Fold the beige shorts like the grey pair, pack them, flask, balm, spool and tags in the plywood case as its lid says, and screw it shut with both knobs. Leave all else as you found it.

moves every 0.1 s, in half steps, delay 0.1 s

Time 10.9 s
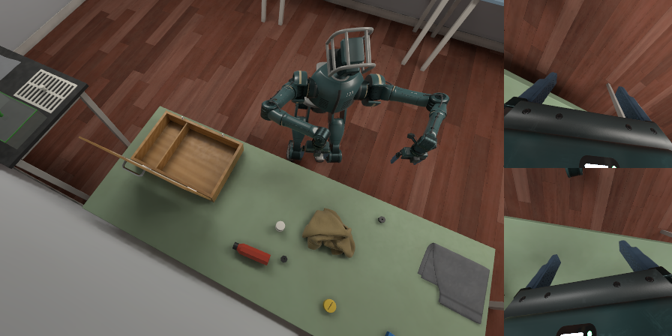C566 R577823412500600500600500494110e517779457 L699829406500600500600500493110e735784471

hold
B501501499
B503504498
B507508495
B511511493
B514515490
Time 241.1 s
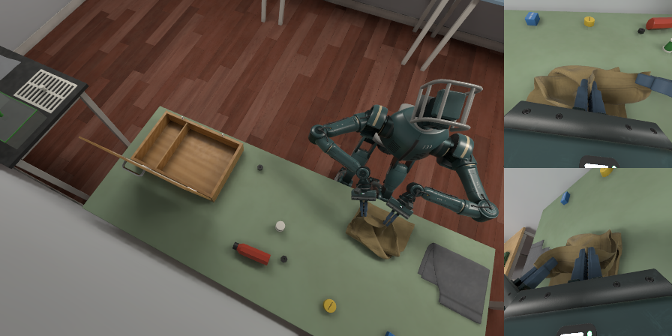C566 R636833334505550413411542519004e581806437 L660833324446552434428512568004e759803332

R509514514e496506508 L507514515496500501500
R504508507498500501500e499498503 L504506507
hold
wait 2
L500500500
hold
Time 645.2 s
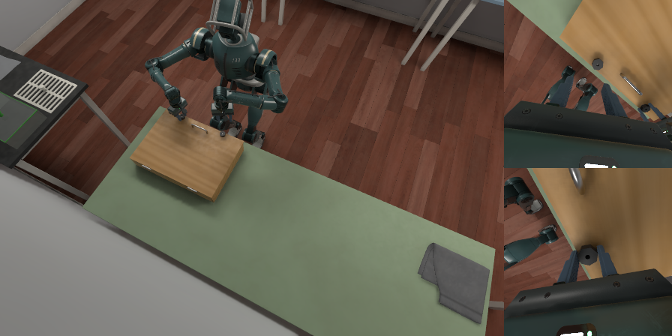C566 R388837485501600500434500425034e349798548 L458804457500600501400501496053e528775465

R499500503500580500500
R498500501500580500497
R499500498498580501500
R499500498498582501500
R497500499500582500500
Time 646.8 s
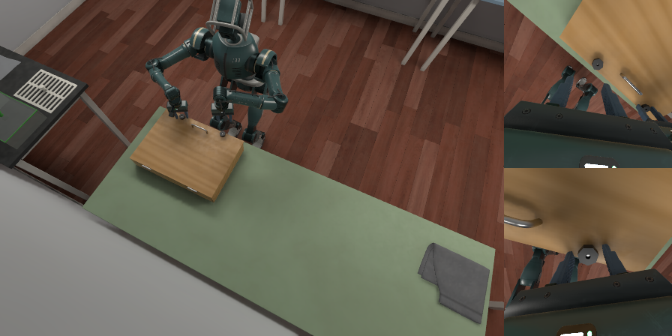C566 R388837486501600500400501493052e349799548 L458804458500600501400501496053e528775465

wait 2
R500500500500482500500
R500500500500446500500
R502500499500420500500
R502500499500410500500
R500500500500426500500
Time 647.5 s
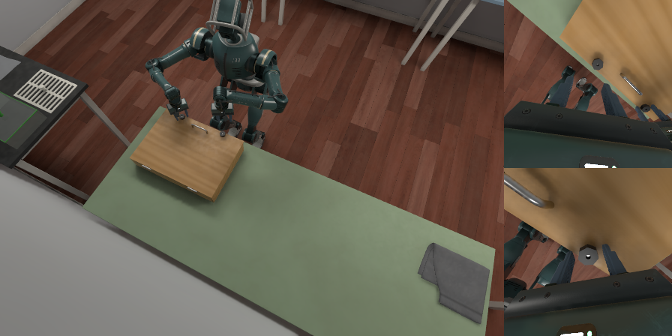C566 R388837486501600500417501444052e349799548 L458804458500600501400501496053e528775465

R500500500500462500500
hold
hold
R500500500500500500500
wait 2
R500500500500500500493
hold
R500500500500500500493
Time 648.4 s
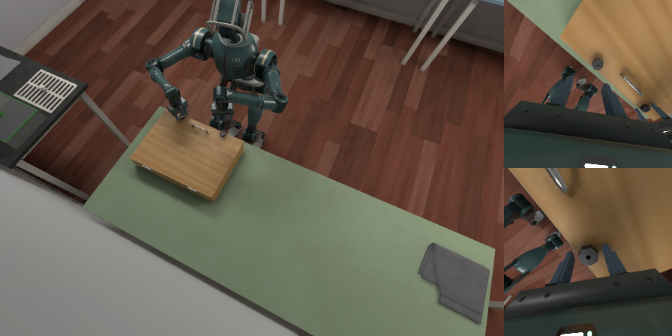C566 R388837486501600500428501430047e349799548 L458804458500600501400501496053e528775465

R500500500500500500493
hold
R500500500500500500493
hold
R501500502500500500493
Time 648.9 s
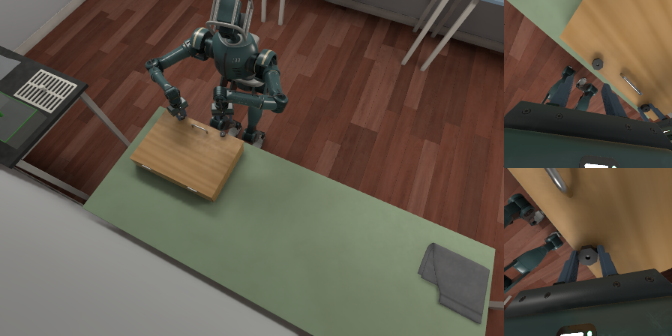C566 R388837485501600500428501430034e349799548 L458804457500600501400501496053e528775465

hold
R501500502500500500493
R500500500
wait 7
R500500500500504500500
R500500500500512500500
R500500500500520500500
R500500500500524500500
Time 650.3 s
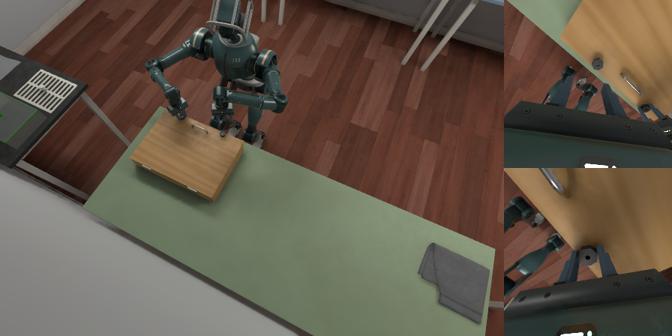C566 R388837485501600500423501436033e349799548 L458804458500600501400501496053e528775465

R500500500500524500500
R501500502500524500500
R501500502500524500500
R500500500500522500500
R500500500500522500500
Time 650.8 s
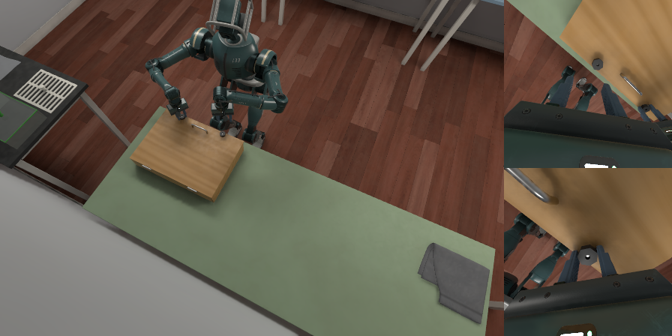C566 R388837485501600500412501453033e349799548 L458804457500600501400501496053e528775465

R500500500500524500500
R500500500500524500500
R502500499500524500500
R502500499500524500500
R500500500500496500500
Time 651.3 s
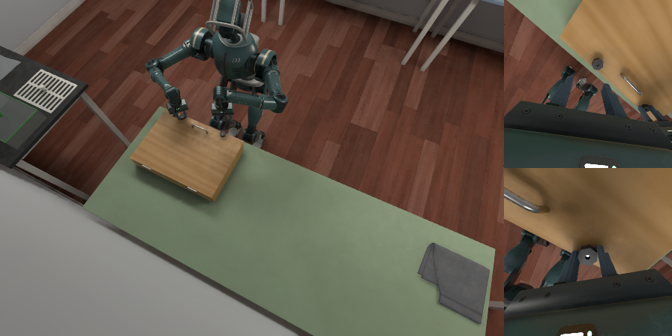C566 R388837486500600500404500471033e349799548 L458804458501600501400501496053e528775465

R500500500500488500500
hold
hold
hold
R500500500500500500519
hold
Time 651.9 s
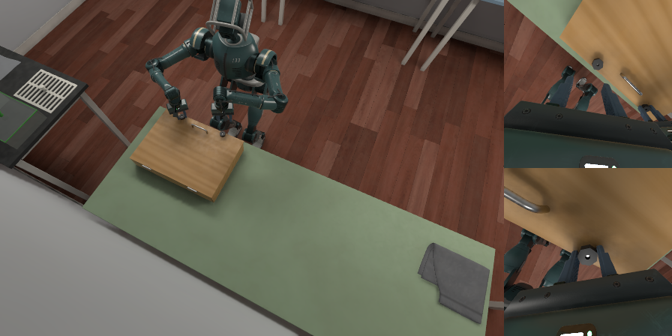C566 R388837486501600500406500467033e349799548 L458804458500600501400501496053e528775465

hold
hold
hold
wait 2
R500500500500498500500
R500500500500496500500
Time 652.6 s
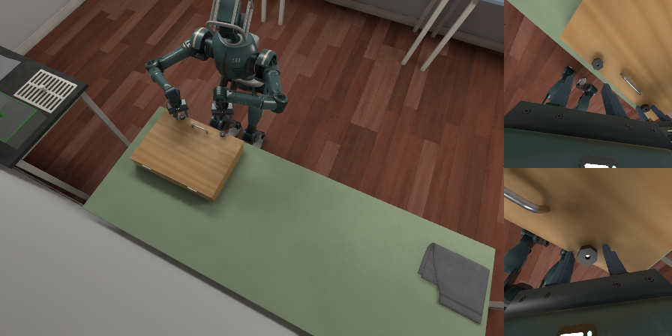C566 R388837486501600500406500467052e349799548 L458804458500600501400501496053e528775465

R502500499
hold
R503500501
hold
hold
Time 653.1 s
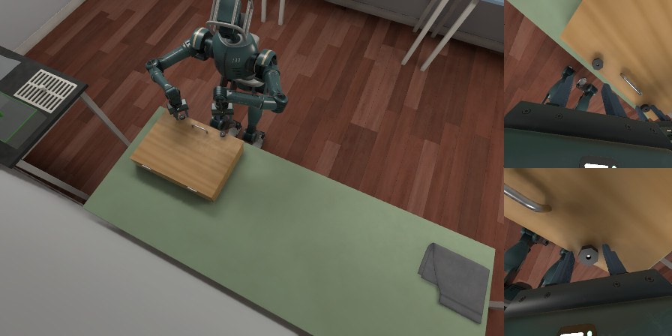C566 R388837486501600500406500465052e349799548 L458804458500600501400501496053e528775465

hold
R500500500500500500460
R500500500500500500460
R500500500500500500460
R500500500500500500462
R503500501
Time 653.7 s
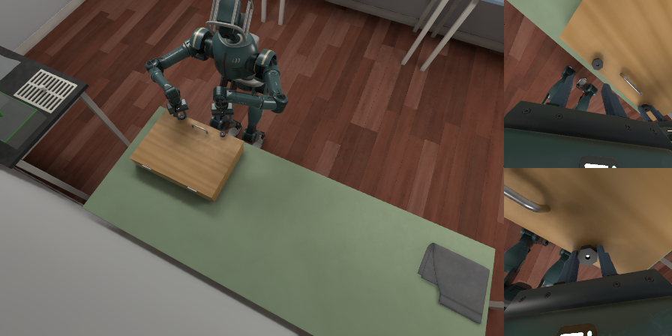C566 R388837485500600500406500466033e349799548 L458804458500600501400501496053e528775465

hold
hold
R502500499
hold
hold
hold
R500500500
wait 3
R500500500500504500500
R500500500500512500500
R500500500500520500500
R500500500500524500500
R500500500500524500500
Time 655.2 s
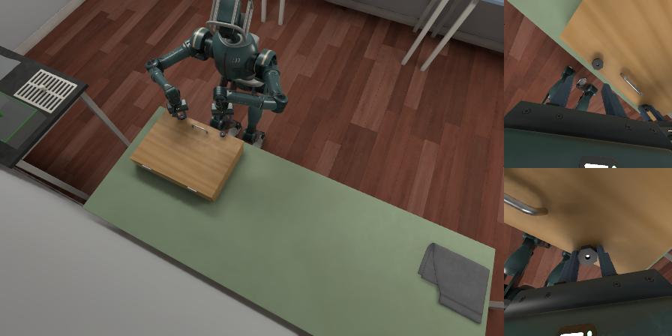C566 R388837486500600500403500476033e349799548 L458804458500600501400501496053e528775465

R500500500500520500500
R500500500500514500500
R500500500500510500500
R500500500500510500500
R500500500500498500500
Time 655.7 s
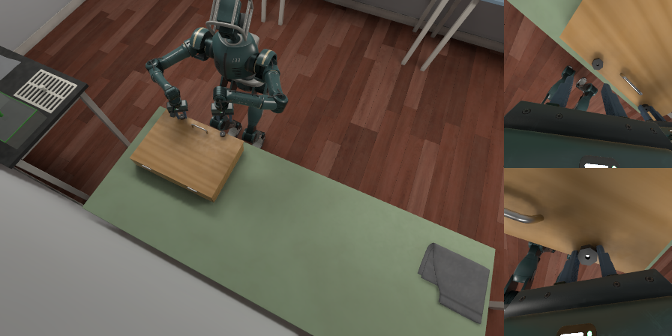C566 R388837486500600500401500486033e349799548 L458804458500600501400501496053e528775465

hold
hold
hold
hold
R500500500500498500520
hold
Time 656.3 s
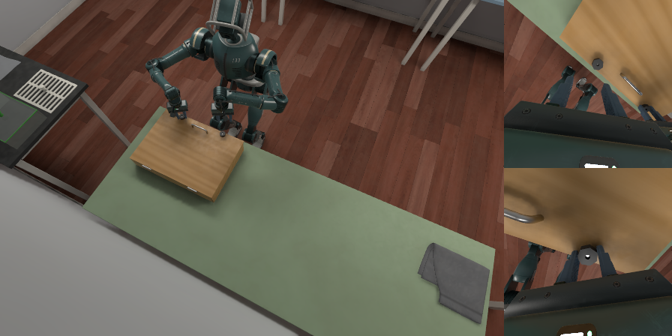C566 R388837486500600500401500484037e349799548 L458804458500600501400501496053e528775465

hold
hold
hold
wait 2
R500490500
R500478500e499480498
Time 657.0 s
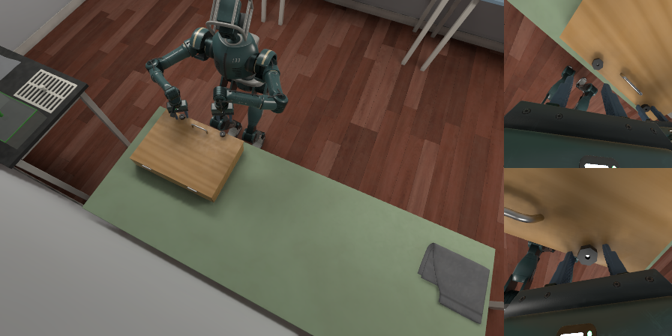C566 R388837486500600500401500484053e349799548 L458804458500600501400501496053e528775465

R500466500e497462499
R500458500e497452499
R500450500e500450500
R501446502e501448502
R498446507e500448506
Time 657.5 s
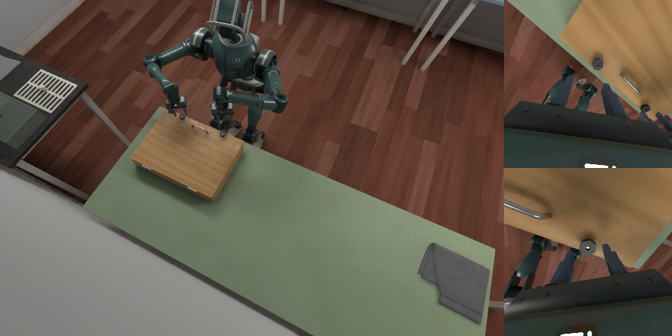C566 R388826486500600500401500484053e349787548 L458804458500600501400500496053e528774465

R497446509e499450511
R496446514e500446515
R493448517e500442521
R491452519e498456521
R494456521e498468520
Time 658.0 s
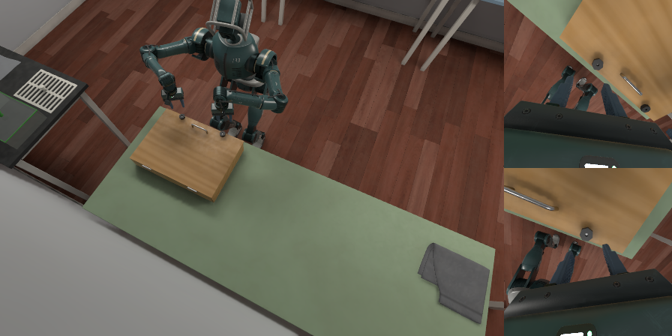C566 R387811489500600499401500484053e348773553 L458804457500600501400501496053e528775465

R495466516e499472517
R495476512e500476515
hold
R499498503
R500500500
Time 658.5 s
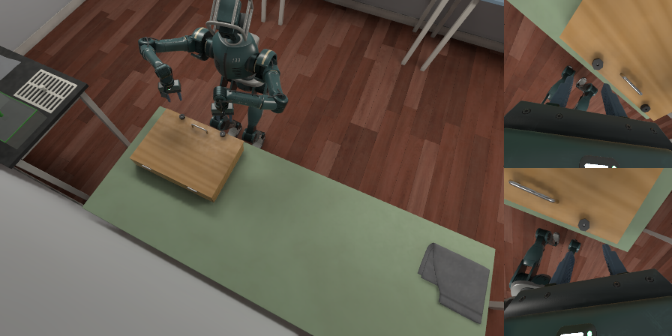C566 R385804492500600500401500484053e348768556 L458804458500600501400501496053e528775465

hold
hold
hold
hold
hold
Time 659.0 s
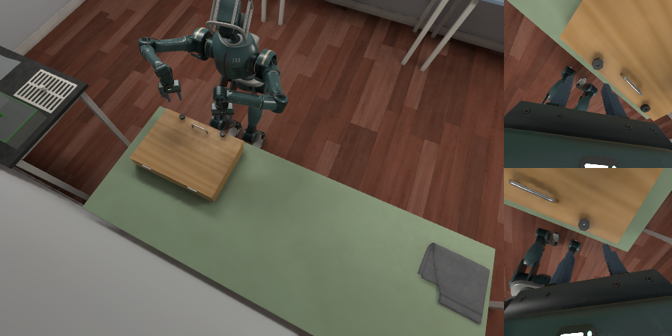C566 R385804492500600500401500484053e348768556 L458804458500600501400501496053e528775465

hold
hold
hold
hold
hold
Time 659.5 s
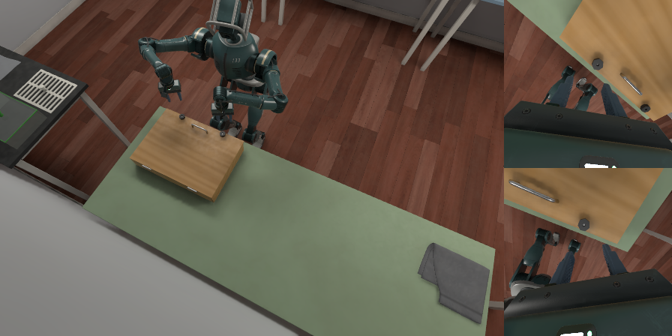C566 R385804492500600500401500484053e348768556 L458804458500600501400501496053e528775465

done
